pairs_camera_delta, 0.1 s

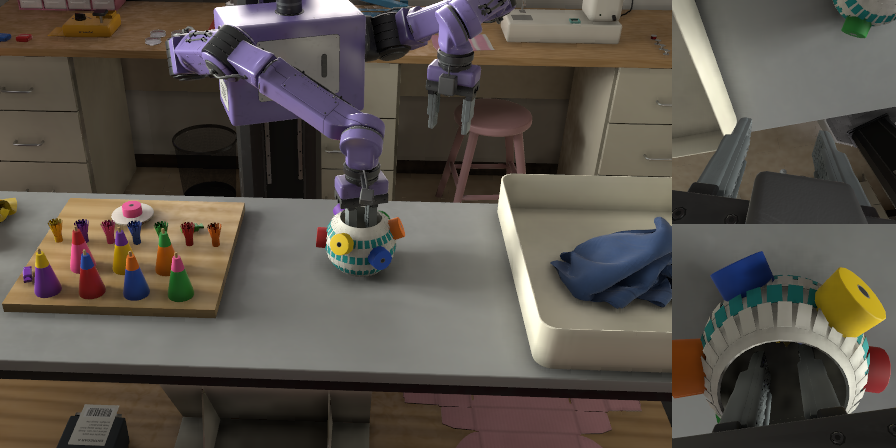R 49 15 1592, 0 84 53, -97 14 -22, 28. L 228 -202 1608, -1 85 53, -91 -23 35, 58. Base. Camera 940, 0 -85 -53

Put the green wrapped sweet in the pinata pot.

R: position x=-5 y=-51 z=-27 rotation rx=+0.0 ry=+2.7 rz=+1.4 | L: position x=+0 y=+0 z=+0 | base forward=+0 left=+0 turn_left=+0.0
